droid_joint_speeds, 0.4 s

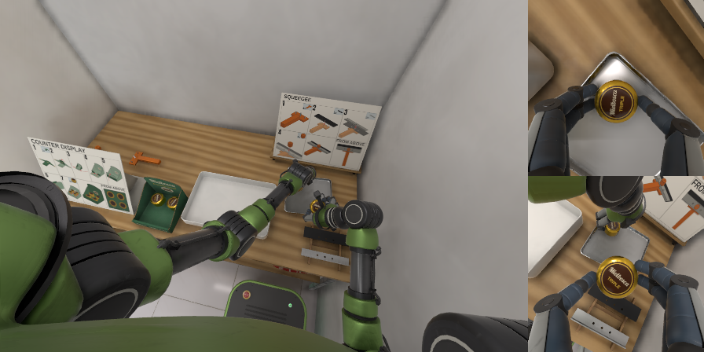R joints -6 -14 128 35 -100 55, 449 -113 202, 60 11 -80, 55 -78 30, 51, tips 0 -34 145, 12 34 146, -12 35 147. L joints -28 25 55 2 -37 152, 635 -38 36, 21 18 -96, 66 -75 0, 55, tips 0 38 145, 12 -34 147, -12 -35 147. Torso joints 750. Base. Head 12 58. Camera 101 13 922, 52 11 -85, 21 -98 0

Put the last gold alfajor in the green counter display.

[0.00, 0.00, 0.00, 0.00, 0.00, 0.00, 0.71, 0.000, 0.000, 0.000, 0.000, 0.000, 0.000, 0.000, 0.000, 0.000, 0.00, -0.02, 0.07, 0.00, -0.06, 0.01, 0.70, 0.000, -0.028, -0.005, 0.000, 0.015, -0.002, 0.000, 0.018, -0.002, 0.000, 0.000, 0.000, 0.000, 0.00, 0.00]
